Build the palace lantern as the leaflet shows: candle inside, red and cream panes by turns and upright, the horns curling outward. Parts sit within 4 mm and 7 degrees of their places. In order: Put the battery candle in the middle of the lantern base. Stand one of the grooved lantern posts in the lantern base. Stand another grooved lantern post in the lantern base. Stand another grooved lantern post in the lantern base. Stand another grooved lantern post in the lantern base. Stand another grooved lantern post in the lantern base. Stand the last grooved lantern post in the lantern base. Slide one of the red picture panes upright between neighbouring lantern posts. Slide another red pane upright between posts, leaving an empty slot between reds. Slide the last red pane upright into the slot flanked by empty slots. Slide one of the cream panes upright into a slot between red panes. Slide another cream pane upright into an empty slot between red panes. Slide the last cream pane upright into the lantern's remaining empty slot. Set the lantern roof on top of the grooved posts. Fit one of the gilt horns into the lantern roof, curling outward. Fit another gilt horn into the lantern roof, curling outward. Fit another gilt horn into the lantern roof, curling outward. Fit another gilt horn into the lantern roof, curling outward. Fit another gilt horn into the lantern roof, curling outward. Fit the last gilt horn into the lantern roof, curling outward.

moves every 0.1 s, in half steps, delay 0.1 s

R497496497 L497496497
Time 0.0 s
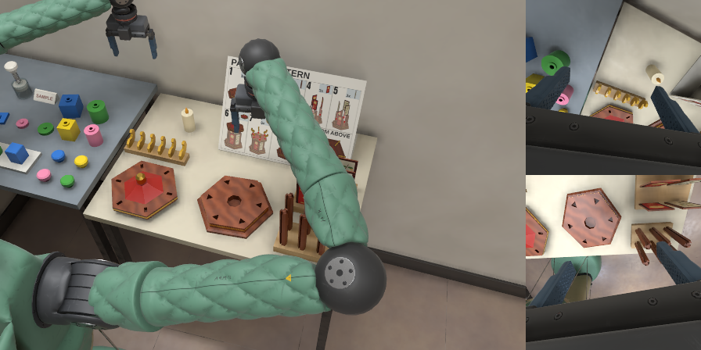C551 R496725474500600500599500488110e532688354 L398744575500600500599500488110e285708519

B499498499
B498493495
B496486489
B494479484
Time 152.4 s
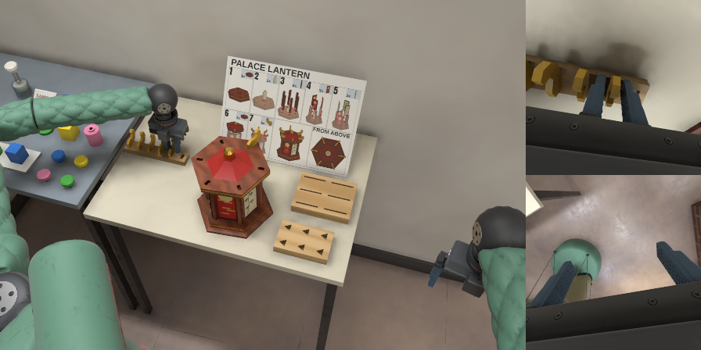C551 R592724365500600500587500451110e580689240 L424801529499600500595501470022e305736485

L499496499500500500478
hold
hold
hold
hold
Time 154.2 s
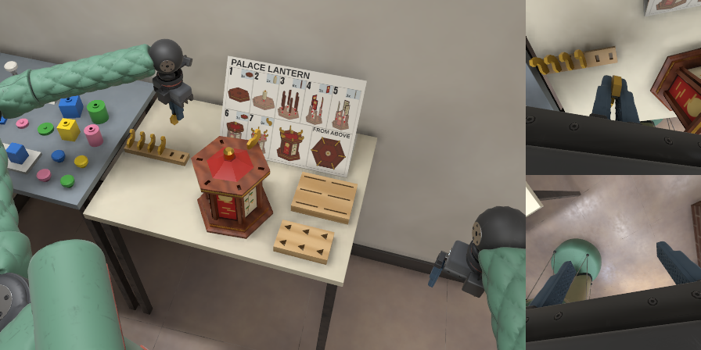C551 R592724365500600500587500451110e580689240 L438757523500600500572500431008e319719490

L592458457499536499500e589472525
L592464451499534499500e590480524
L589468446500532500500e588478519
L586470443501530499500
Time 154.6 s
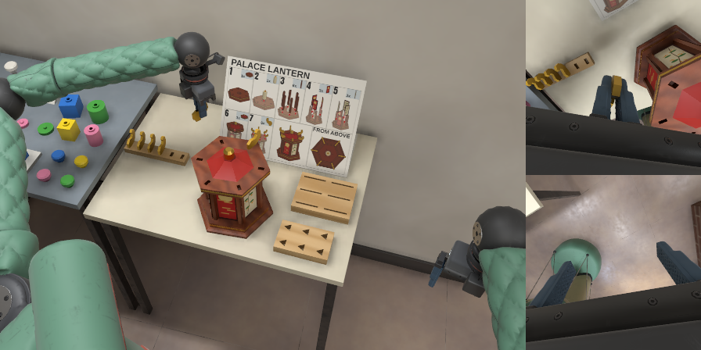C551 R592725365500600500587500451110e580689240 L458748513500600500551500414008e337713494

L580468438500530497500
L578466431499532499500
L572468428500530500500e582476505
L571470421500530500500
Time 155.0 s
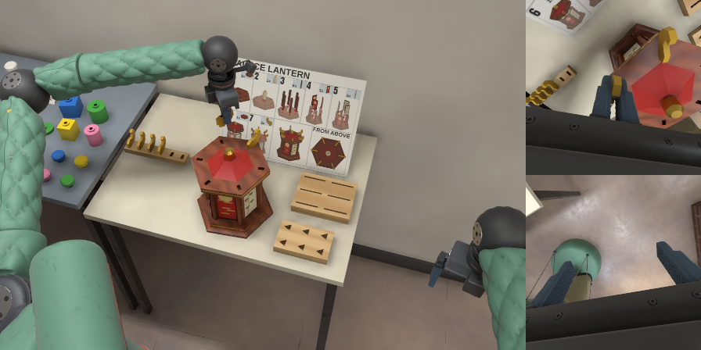C551 R592725365500600500587500451110e580689240 L477741498500600500528500404008e353708496

L568470415500530500500
L562478416499530499500
L562494416499534499500e579494500
L555518423499538499500e574504500
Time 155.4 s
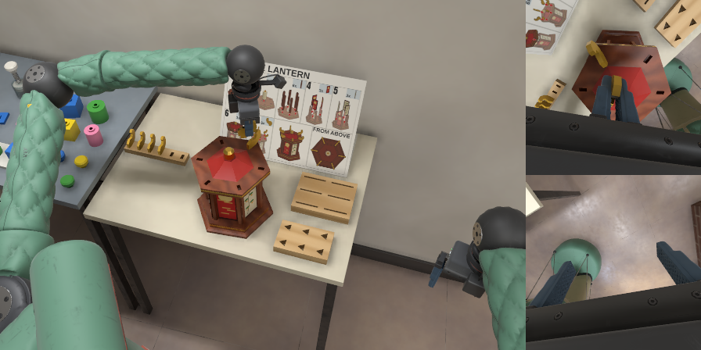C551 R592725365500600500587500451110e579689240 L490737482500600500508500400008e368705496

L540542442500540500500
L523560467500536500500
L507554487499520499500
L498538496499508499500
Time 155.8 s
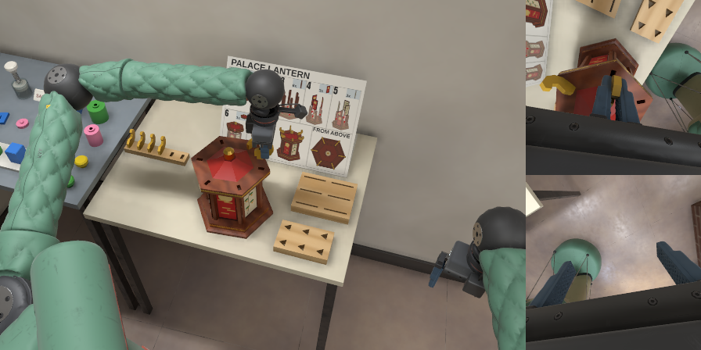C551 R592725365500600500587500451110e579689241 L498747472499600500481500402008e376710497

L496514499
hold
L499498499
hold
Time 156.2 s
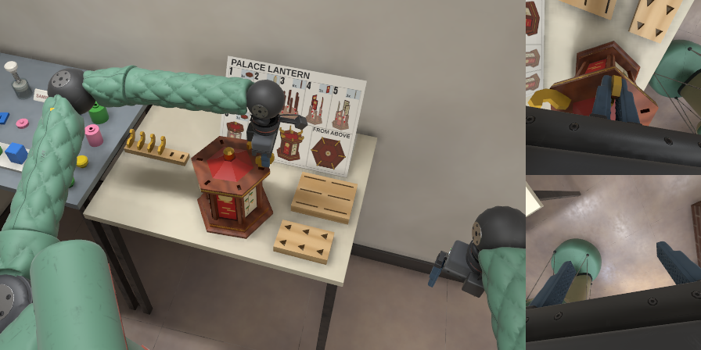C551 R592724365500600500587500451110e579689240 L498751471500600499480499402008e376712497

L497498500
hold
L494496500
hold
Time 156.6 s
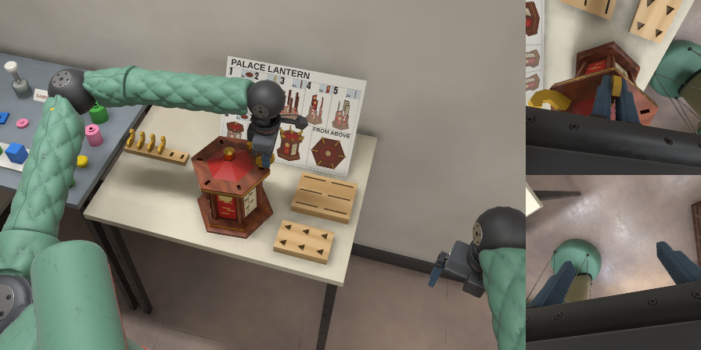C551 R592725365500600500587500451110e579689240 L498751471500600499480499402008e375712497

L496496499
hold
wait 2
L497502500501498499500
L497506500
